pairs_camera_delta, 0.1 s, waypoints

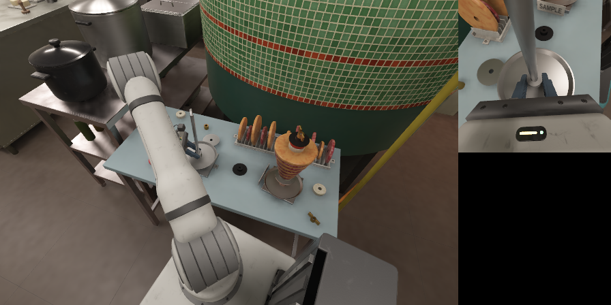R -141 2 956, 71 45 54, -1 77 -64, 30. Base. Head -61 50. Camera 1587, 0 -64 -77

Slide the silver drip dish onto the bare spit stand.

position x=+0 y=+17 z=+21 rotation rx=+0.1 ry=-0.1 rz=+0.0 grip=-6 | base forward=+0 left=+0 turn_left=-0.1 | head pan=+0.1 tilt=+0.0
